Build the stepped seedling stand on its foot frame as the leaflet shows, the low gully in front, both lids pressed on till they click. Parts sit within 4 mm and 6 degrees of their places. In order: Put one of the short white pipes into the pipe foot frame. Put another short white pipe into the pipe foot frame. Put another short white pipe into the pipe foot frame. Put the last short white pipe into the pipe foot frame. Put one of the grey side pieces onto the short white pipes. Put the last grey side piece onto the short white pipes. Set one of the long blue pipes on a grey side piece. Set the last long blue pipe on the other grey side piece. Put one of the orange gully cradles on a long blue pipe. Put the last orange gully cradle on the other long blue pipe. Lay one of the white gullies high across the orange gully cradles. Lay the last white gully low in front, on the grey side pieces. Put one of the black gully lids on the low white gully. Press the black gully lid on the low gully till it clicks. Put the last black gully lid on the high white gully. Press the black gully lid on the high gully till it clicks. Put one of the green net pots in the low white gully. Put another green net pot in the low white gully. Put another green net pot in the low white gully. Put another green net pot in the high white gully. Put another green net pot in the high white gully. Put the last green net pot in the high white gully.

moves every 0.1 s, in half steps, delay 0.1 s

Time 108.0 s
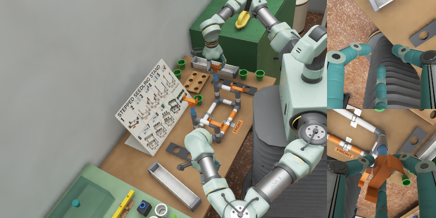C549 R509771536499600499555502583033t500477647i522512646m478513647e562714584 L486783399502600500428501570040t500528646i524486647m476486647e509734334

Rt500474500i522513500m478512500
Rt500475500i523513500m478513500
Ri515509500m485508500
Rt500491499
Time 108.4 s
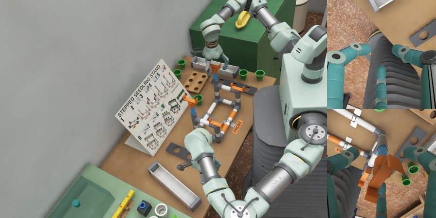C549 R509771536499600499555502583087t500448647i545526647m455526647e562714584 L486783399502600500428501570040t500528646i524486647m476486647e509734334

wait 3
R503496499
R502492501
R507476505
R514458514
